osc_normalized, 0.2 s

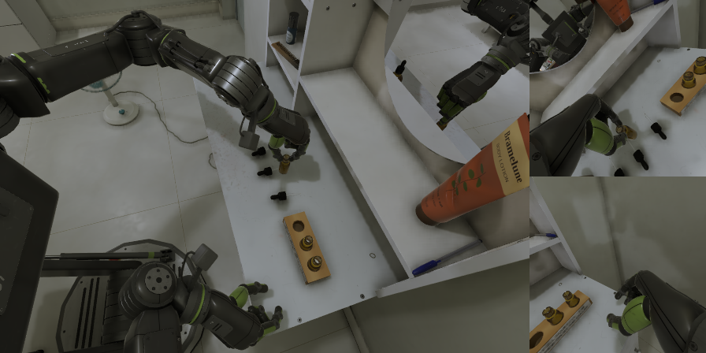R 468 -118 56, 65 29 -70, 41 -91 0, 17, tips 15 24 124, 15 69 125, 6 43 74, -10 40 66, -22 39 60. L 562 164 107, 0 1 -100, -99 15 0, 4, tips 15 -32 124, 16 -58 125, 7 -45 64, -10 -41 57, -21 -41 51. Base. Camera 428 -161 594, 13 50 -86, 98 -19 4

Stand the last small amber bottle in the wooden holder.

[0.000, 0.000, 0.000, 0.000, 0.000, 0.000, 0.64, 0.000, 0.000, 0.000, 0.000, 0.000, 0.000, 0.000, 0.000, 0.000, 0.000, 0.000, 0.000, 0.000, 0.000, 0.000, 0.012, -0.296, -0.006, 0.000, 0.000, 0.000, 1.00, 0.000, 0.000, 0.000, 0.000, 0.000, 0.000, 0.000, 0.000, 0.000, 0.000, 0.000, 0.000, -0.003, -0.008, -0.004, 0.000, 0.000, 0.000]
